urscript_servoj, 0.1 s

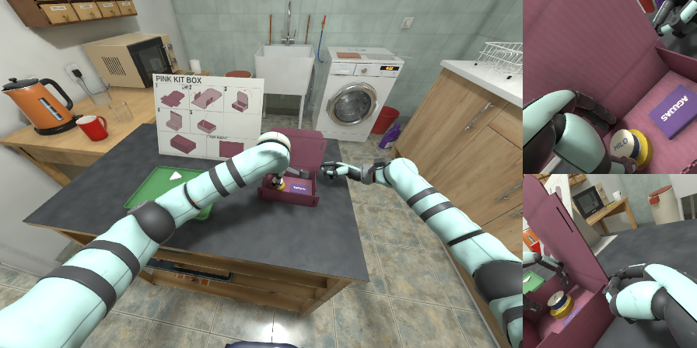R joints 52 48 -27 70 138 -68 31, 612 -174 45, -33 88 -34, 94 29 -16, 0, tips 28 66 79, 24 92 102, 4 33 54. L joints 76 18 -45 84 62 -106 86, 610 -35 49, 0 0 -100, -99 17 0, 47, tips 13 -10 105, 18 -69 105, 3 -70 105. Torso joints 157. Base. Head 2 31. Camera 211 2 470, 70 4 -71, 4 -100 -1
servoj([0.9005, 0.8401, -0.4703, 1.2236, 2.4028, -1.1936, 0.5399]) # right
rq_move(255) # right
set_thumb([0.028, 0.066, 0.079]) # right
set_index([0.024, 0.092, 0.102]) # right
set_middle([0.004, 0.033, 0.054]) # right
servoj([1.3315, 0.3187, -0.7923, 1.4647, 1.0759, -1.8464, 1.4991]) # left
rq_move(107) # left
set_thumb([0.013, -0.010, 0.105]) # left
set_index([0.018, -0.069, 0.105]) # left
set_middle([0.003, -0.070, 0.105]) # left
set_torso([0.157])
set_base([0.000, 0.000, 0.0000])
set_head([0.0409, 0.5484])

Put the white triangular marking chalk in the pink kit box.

servoj([0.9007, 0.8400, -0.4709, 1.2241, 2.4018, -1.1928, 0.5404]) # right
set_thumb([0.028, 0.065, 0.080]) # right
set_middle([0.004, 0.033, 0.055]) # right
servoj([1.3761, 0.3481, -0.7321, 1.5047, 1.1791, -1.9580, 1.5234]) # left
rq_move(103) # left
set_middle([0.004, -0.070, 0.105]) # left
set_base([0.000, 0.000, -0.0003])
